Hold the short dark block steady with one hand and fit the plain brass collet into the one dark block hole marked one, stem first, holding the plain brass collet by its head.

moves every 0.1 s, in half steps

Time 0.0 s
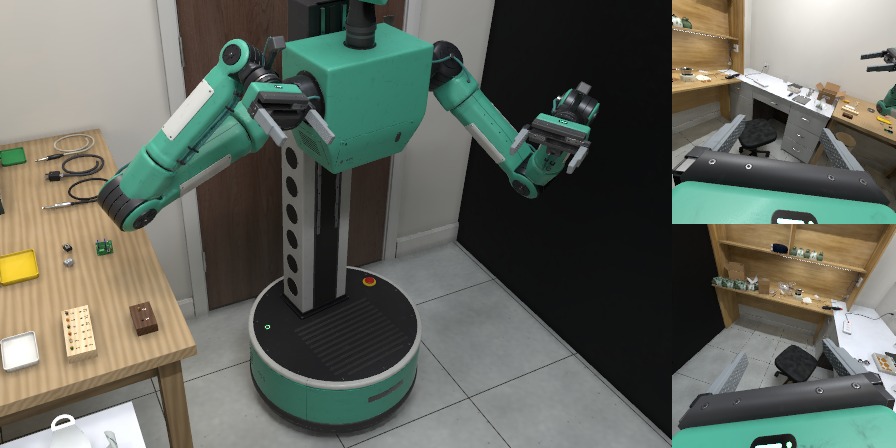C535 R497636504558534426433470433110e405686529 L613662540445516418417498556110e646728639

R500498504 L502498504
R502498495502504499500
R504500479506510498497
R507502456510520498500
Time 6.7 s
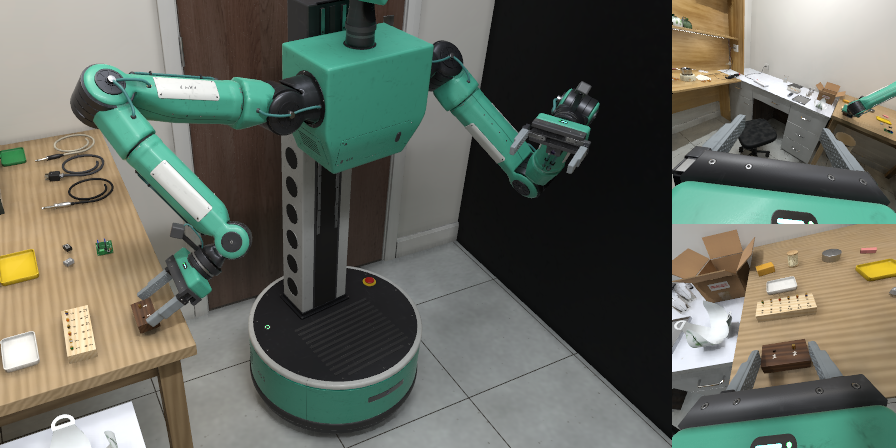C535 R418722487424553463456500590070e396635542 L613662540445516418417498556110e647728640

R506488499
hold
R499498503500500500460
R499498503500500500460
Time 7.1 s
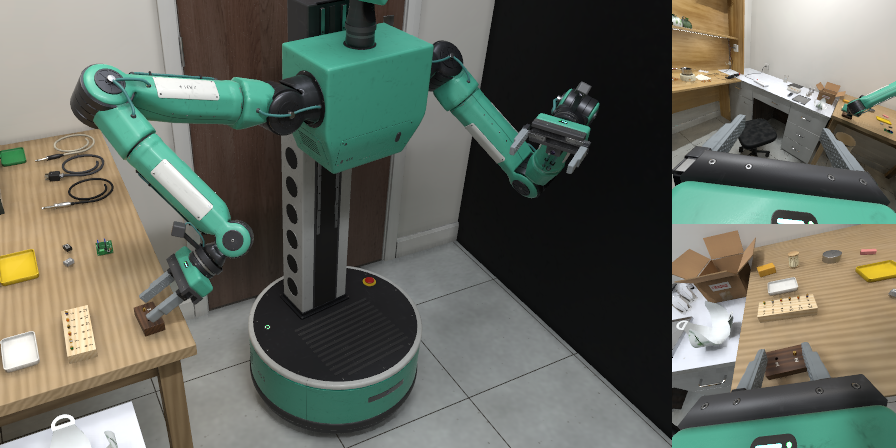C535 R418721487424553463456500590040e396635542 L613662540445516418417498556110e647728640

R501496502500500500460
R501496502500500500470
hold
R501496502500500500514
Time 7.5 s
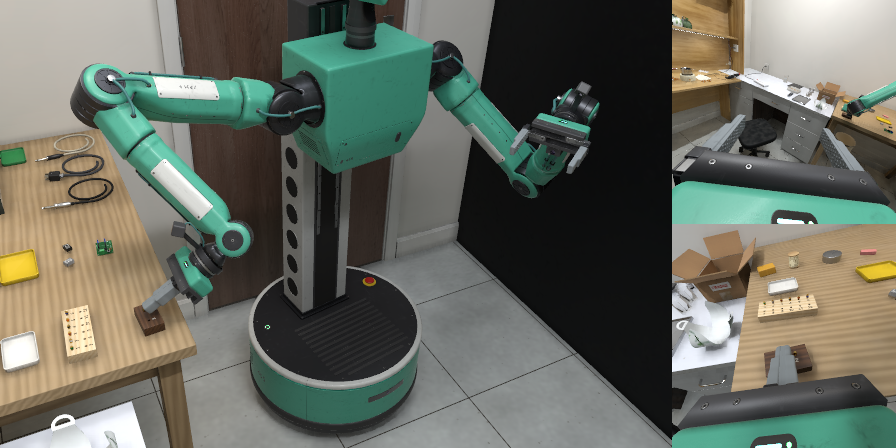C535 R419721487424553463456500590000e396635542 L613662540445516418417498556110e647728640

R503492503
R504490505500500500540
R502492506500500500540
R502494504500500500540
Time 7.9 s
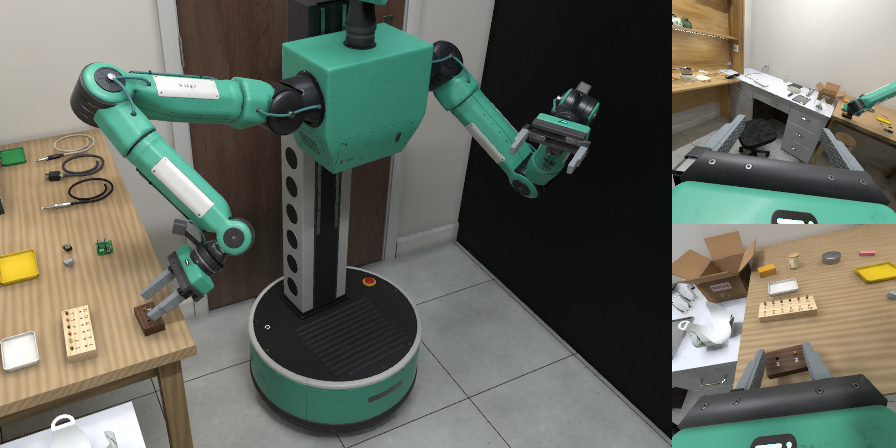C535 R419720487424553463456500590064e396634543 L613662540445516418417498556110e647728640

R501496502500500500534
hold
R499498503
R499500503
R499504503498498501500
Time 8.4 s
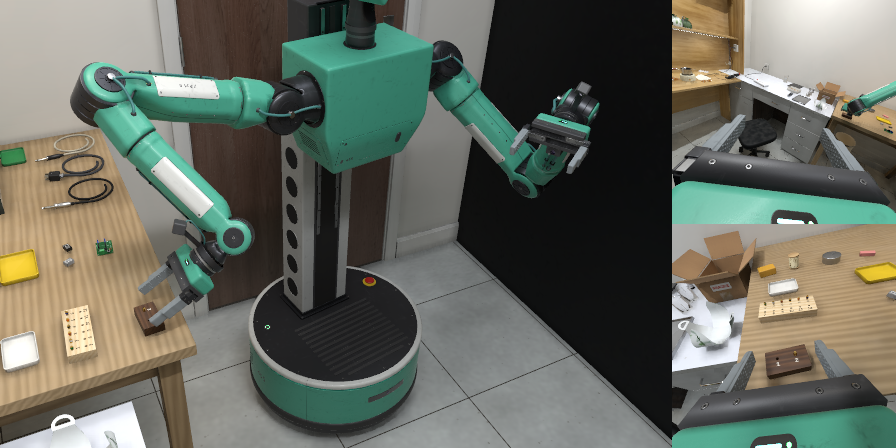C535 R419720487424553463456500590088e396634543 L613662540445516418417498556110e647728640

R499510503498494501500
R499520503500492500500
R499526503500490500500
R499524503500492500500
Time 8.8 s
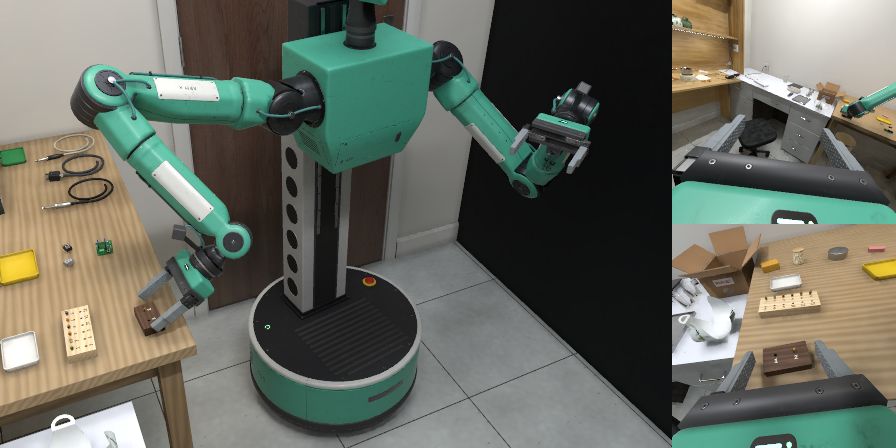C535 R419724487426553459452500588088e396636542 L613662540445516418417498556110e647728640

R501518502500494500500
R501510502
R501506502
hold
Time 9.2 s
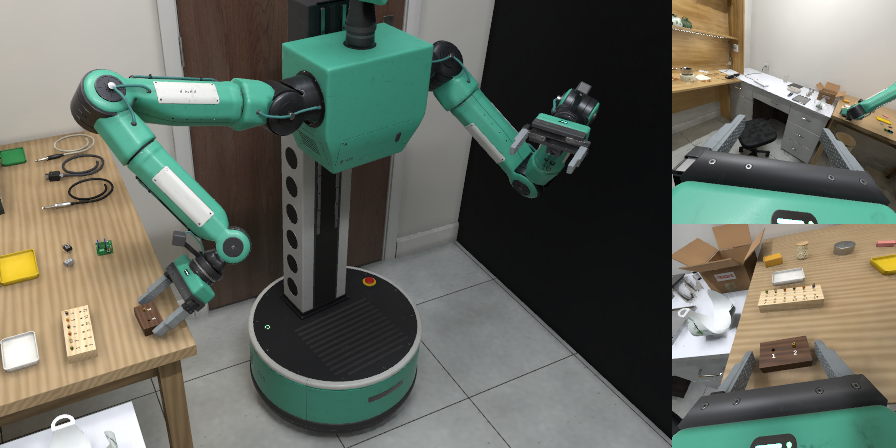C535 R419727487427553457449500586088e396637541 L613662540445516418417498556110e647728640

hold
R499496503500500500460
R499496503500500500460
R501498502500500500460
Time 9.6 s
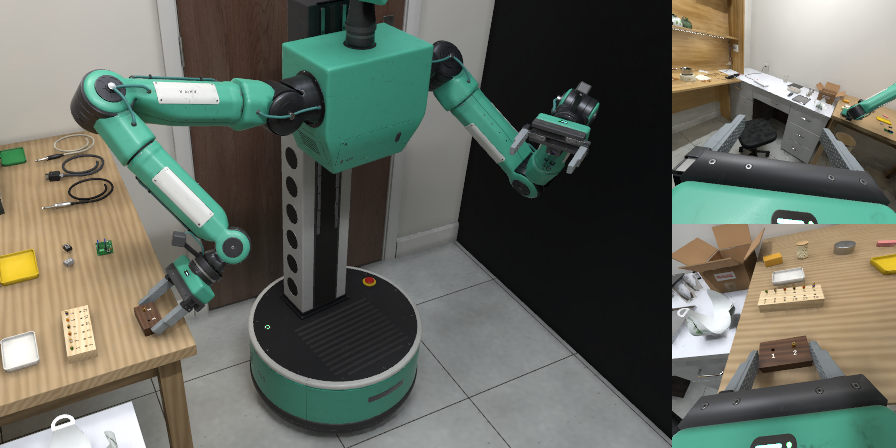C535 R419727487427553457449500586070e396637541 L613662540445516418417498556110e647728640

R501498502498500501460
R502498504500500500490
R500498504500500500490
R499496503500500500490
